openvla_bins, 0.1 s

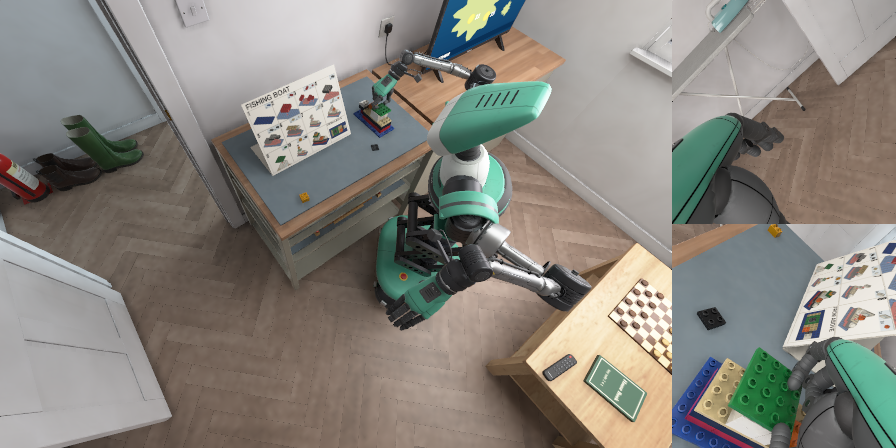R 201 -530 1363, -8 48 88, -80 50 -34, 20, tips 15 22 105, 17 71 106, 6 45 63, -10 43 56, -22 42 51. L 191 208 791, -5 47 88, 86 -43 27, 96, tips 15 12 123, 21 -106 124, 4 -106 125, -13 -107 122, -28 -104 102. Base. Camera 1054, 4 -46 -88

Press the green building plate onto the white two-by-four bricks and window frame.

128 126 126 128 127 131 14 128 128 128 128 128 128 128 128 128 128 128 128 128 128 128 128 128 128 128 128 128 255 128 128 128 128 128 128 128 128 128 128 128 128 128 128 128 128 128 128
